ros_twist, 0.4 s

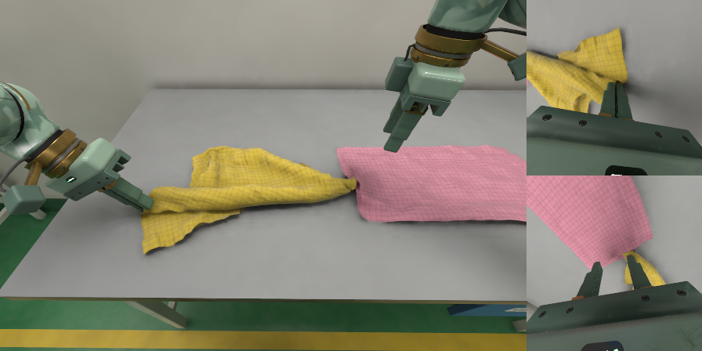R 563 -219 265, 0 2 -100, -94 34 1, 43. L 488 214 171, 0 -50 -86, 2 86 -50, 2. Base. Head 0 48. Camera 268 0 489, 67 0 -74, 0 -100 0

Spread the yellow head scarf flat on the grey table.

right_twist: {linear: {x: 0.000, y: 0.000, z: 0.000}, angular: {x: 0.00, y: 0.00, z: 0.00}}
right_gripper: {position: 0.043}
left_twist: {linear: {x: 0.006, y: -0.060, z: 0.001}, angular: {x: 0.00, y: 0.00, z: -0.09}}
left_gripper: {position: 0.005}
cmd_vel: {linear: {x: 0.013, y: 0.012}, angular: {z: 0.087}}
head: {pan: 0.00, tilt: 0.00}
